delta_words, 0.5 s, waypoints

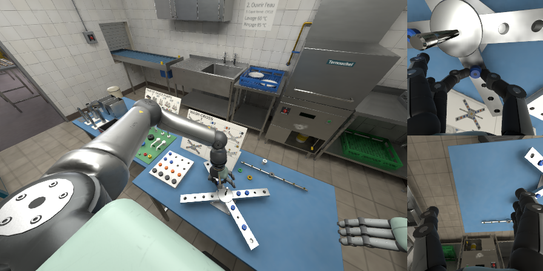R 450 451 50, 0 100 0, -86 0 50, 126, tips 0 -75 145, 23 74 147, 0 74 147, -23 74 147. L 83 698 366, 9 100 -1, -99 9 8, 15, tips 0 18 144, 23 -81 144, 0 -15 146, -23 -80 144. Base. Head 30 43. Camera 786, 0 69 73, 100 0 0

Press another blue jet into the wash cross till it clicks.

R right 0 tipaway 0t500500500i500500500m500500500r500500500 L left 1 down 14 tipaway 0 close 15t500473486i500503501m500541474r500502501 B500500500
